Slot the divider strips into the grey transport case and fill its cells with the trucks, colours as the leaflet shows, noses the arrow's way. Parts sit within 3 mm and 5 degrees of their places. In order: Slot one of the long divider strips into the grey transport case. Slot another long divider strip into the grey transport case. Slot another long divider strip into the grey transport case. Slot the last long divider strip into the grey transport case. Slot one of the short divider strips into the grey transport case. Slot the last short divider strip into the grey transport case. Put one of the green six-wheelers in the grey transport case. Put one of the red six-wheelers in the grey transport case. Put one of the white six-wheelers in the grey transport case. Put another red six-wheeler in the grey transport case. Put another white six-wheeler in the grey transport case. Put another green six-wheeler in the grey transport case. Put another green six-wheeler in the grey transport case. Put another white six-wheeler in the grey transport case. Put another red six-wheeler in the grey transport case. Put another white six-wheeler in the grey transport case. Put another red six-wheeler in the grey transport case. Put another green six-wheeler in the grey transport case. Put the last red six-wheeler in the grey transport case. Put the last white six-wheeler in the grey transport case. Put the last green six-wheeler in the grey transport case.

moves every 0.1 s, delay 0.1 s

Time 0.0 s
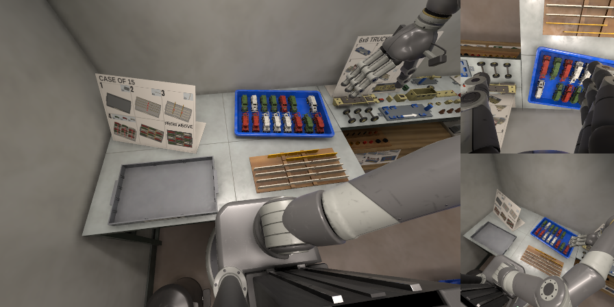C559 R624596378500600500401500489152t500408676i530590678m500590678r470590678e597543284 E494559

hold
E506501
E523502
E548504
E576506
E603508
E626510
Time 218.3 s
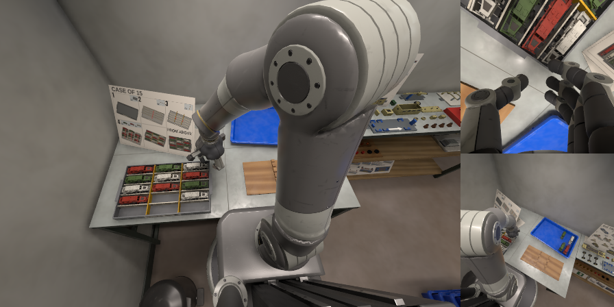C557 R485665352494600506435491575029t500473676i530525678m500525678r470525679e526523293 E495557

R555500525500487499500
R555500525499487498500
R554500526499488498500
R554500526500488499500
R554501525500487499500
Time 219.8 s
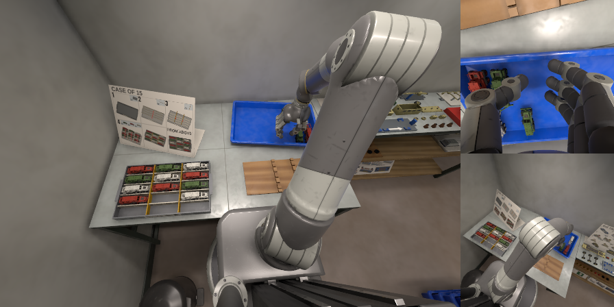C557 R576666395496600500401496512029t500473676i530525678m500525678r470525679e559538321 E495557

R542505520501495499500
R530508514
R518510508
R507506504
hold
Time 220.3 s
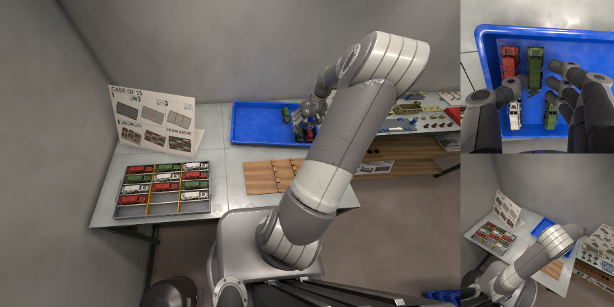C557 R594670402496600500400496506029t500473676i530525678m500525678r470525679e566546326 E495557

hold
hold
R500505500
R500510499
R500513499500499500500
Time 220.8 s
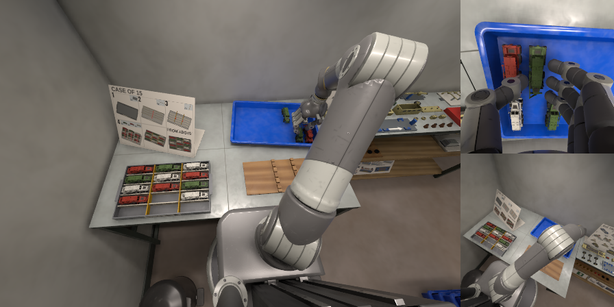C557 R594672403497600500400497506029t500473676i530525678m500525678r470525679e567546327 E495557

R500514500
R500513500
R500509500
R500504500
hold
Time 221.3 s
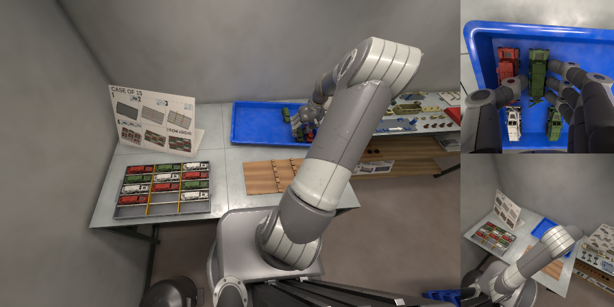C557 R594678403497600500400497505029t500473675i530525678m500525678r470525679e568549329 E495557

hold
Rt500499501
Rt500503501i500495500m500495500r500495500
Rt500504501r500494500
Rt500505500i500495500m500494500r500494500
Rt500501500i500498500m500499500r500498500
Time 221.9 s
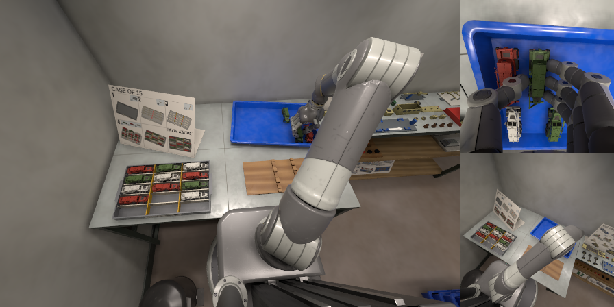C557 R594678403497600500400497505024t500475677i530522679m500521679r470521679e568549329 E495557

Rt500508497i500496498m500496498r500496498
Rt500515494i500493497m500493497r500493497
R500499500t500521491i500490496m500490496r500490496
R500490500
R500479500i500490497m500489497r500490497
R500472500t500519493r500489496
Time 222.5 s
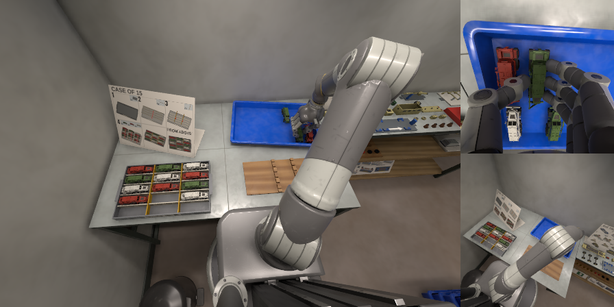C557 R593675403497600500400497505021t500477675i530521678m500521678r470521678e567547327 E495557

R498470499
R486473493
R471479484499501500500
R457488477499505500500
R449495473500509501500
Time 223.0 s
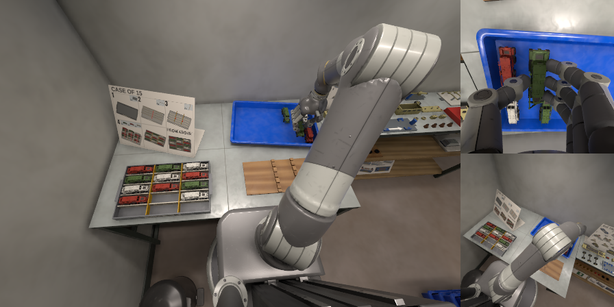C557 R585661398497600500400497507021t500477675i530521678m500521678r470521678e559537318 E495557

R446499471500512501500
R446499470500514501500
R446499470500515501500
R446500470500515502500
R446500470500515502500
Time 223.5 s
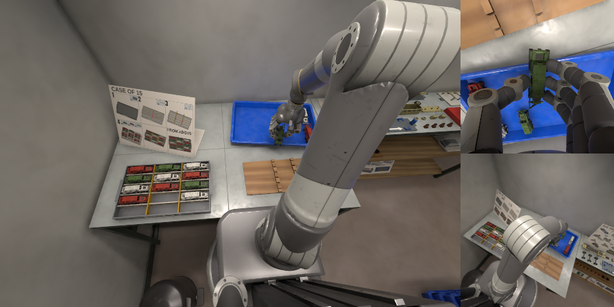C557 R555661382496600503405495532021t500477675i530521678m500521678r470521678e545527304 E495557

R446500471500515502500
R445500471500515502500
R445500471500515501500
R446500471500515501500
R446500470500515502500
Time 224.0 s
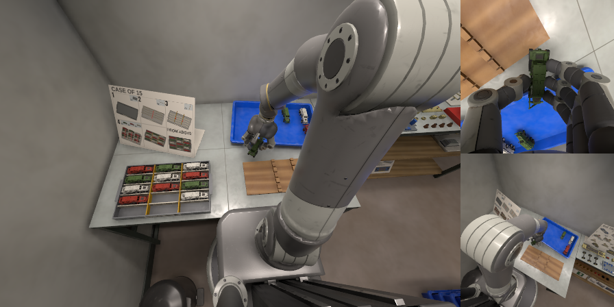C557 R524661365495600505419493558021t500477675i530521678m500521678r470521678e535522291 E495557

R445501470500515502500
R446501471500515502500
R446501471500516502500
R446501471501516501500
R445502470501515501500
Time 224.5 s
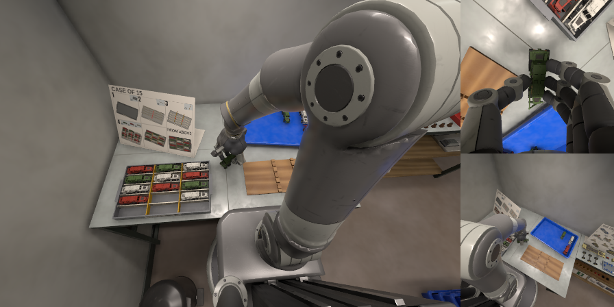C557 R494662349495600508439491579021t500477675i530521678m500521678r470521678e529521284 E495557

R445502470501515502500
R445502471501515502500
R445502471501516501500
R446503471500516501500
R445503471501515501500
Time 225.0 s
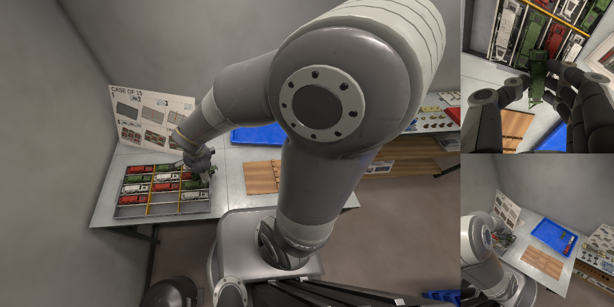C557 R463663332497599512465488593021t500477675i530521678m500521678r470521678e519522286 E495557

R446502471501515501500
R446502471501515501500
R449503472501512501500
R455503475500508501500t500518493i500489496m500488495
R466503481500504501500
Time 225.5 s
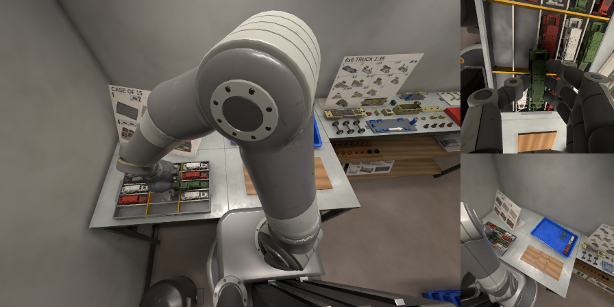C557 R434665316500599514489486598021t500477675i530521678m500521678r470521678e502528290 E495557

R478503488500502501500
R490502495
R498500499
R500499500
hold
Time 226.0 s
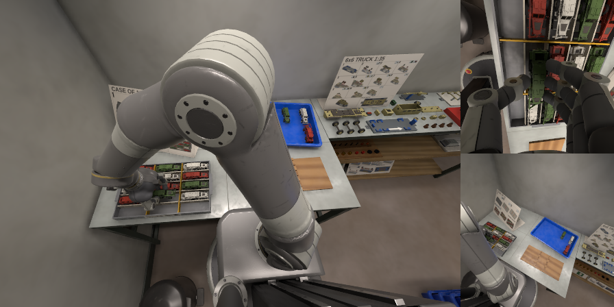C557 R426666312500599514492486599021t500477675i530521678m500521678r470521678e497530290 E495557

R500501500
R501506500500499501500
R501513500
R501520500499500501500
R500523500
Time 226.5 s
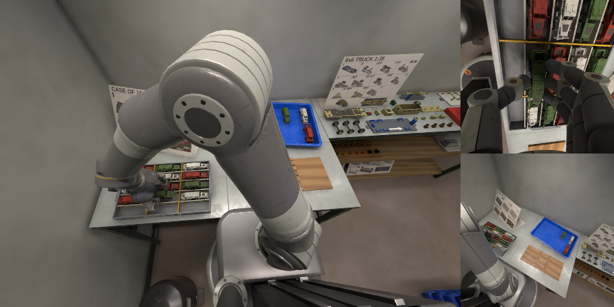C557 R425670312499599514492486599021t500477675i530521678m500521678r470521678e495532292 E495557

R501519500
R501513500
R500506500
R500502500
R500500500
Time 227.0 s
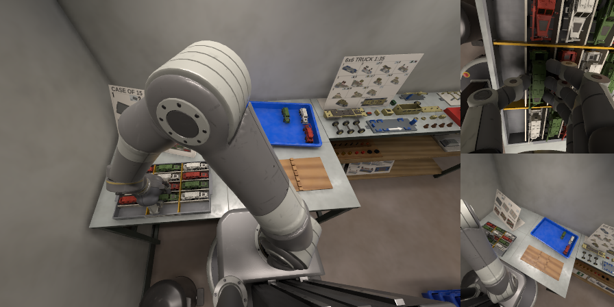C557 R426677312498599513492487599021t500477675i530521678m500521678r470521678e491534294 E495557

hold
Rt500513495i500492497m500491497r500492497
Rt500504499i500497499m500497499r500497499
Rt500499500i500501500m500501500r500501500
Rt500498500i500502500m500502500r500502500
Rt500498500i500503500m500503500r500502500
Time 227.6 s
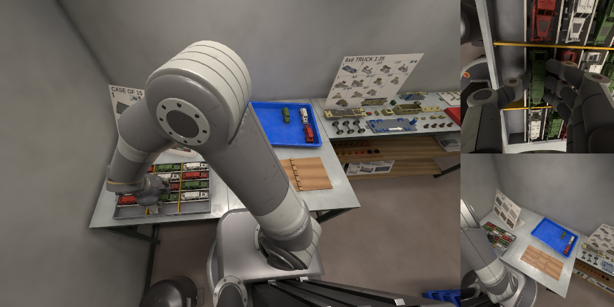C557 R426677312498599513492487599024t500475676i530522678m500522678r470522678e491534294 E495557

hold
R500499500i500501500m500501500r500501500
R500490500
R502481501t500499500
R512477506r500502500
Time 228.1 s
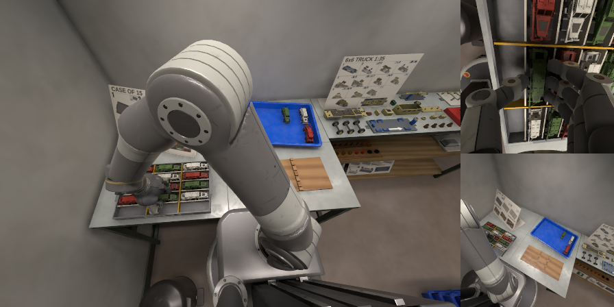C557 R426674312498599513492487599027t500474675i530524678m500524678r470524678e494532292 E495557

R525478512500499500500m500501500
R540485520500496500500
R551493525499493499500
R555497528499490499500
R556498528499487499500
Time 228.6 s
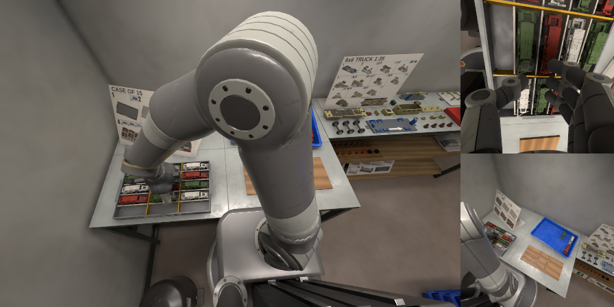C557 R445666321497599512484487598028t500473675i530524678m500525678r470525678e512524289 E495557

R556499527499486499500
R556499528499486499500
R556498528499486499500
R556498528499486499500
R555499528499485498500
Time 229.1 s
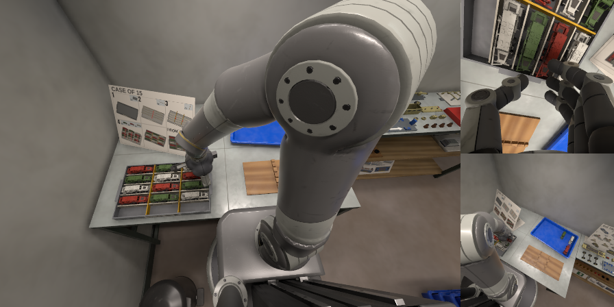C557 R476665337494599509459489591029t500473675i530524678m500525678r470525678e526521285 E495557

R555499528499485498500
R556499528499485498500
R556499528499485498500
R556499528499485498500
R556500528499486498500
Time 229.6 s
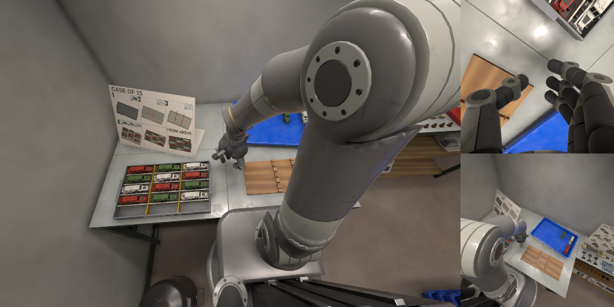C557 R507665353494600505435492576029t500473675i530524678m500525678r470525678e533521289 E495557

R555500528500486498500
R555500528500485498500
R555500528499485498500
R555500528499486498500
R556500528500486498500
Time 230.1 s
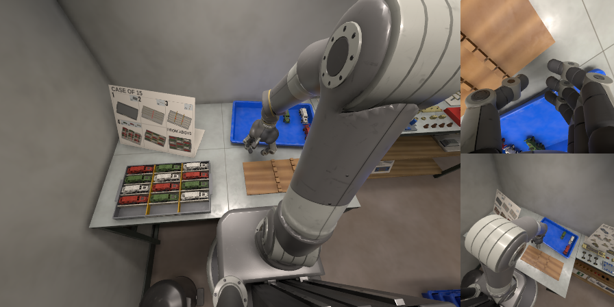C557 R538665368495600502417495555029t500473675i530524678m500525678r470525678e542525300 E495557

R556500527500486498500
R555501527500486498500
R555502528500485498500
R555502528500485498500
R555501528500486498500
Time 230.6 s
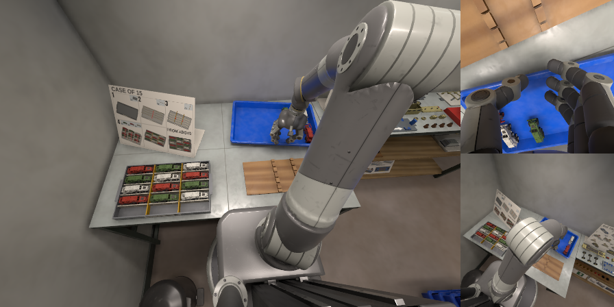C557 R570665384497600500404497530029t500473675i530524678m500525678r470525678e556532312 E495557

R555501528501487498500
R554502527501487499500
R551503525501490499500
R545505523501494499500
R531508516
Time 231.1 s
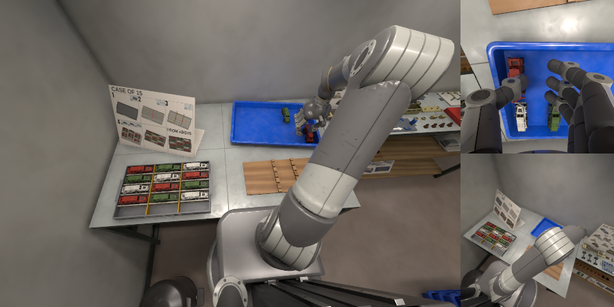C557 R599667398499600500400499507029t500473675i530524678m500525678r470525678e570544323 E495557

R519510509500499499500
R508506504
hold
hold
hold
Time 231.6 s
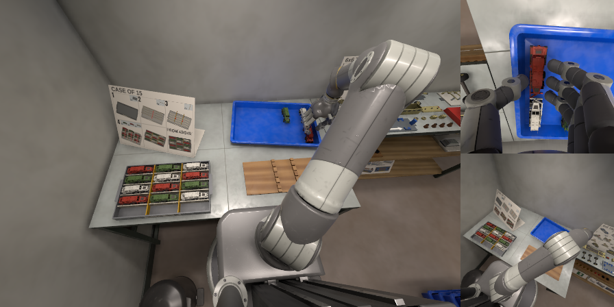C557 R607670402499600500400499505029t500473675i530524678m500525678r470525678e573548326 E495557

hold
R500505500
R499510500501500499500
R499514499
R500515499
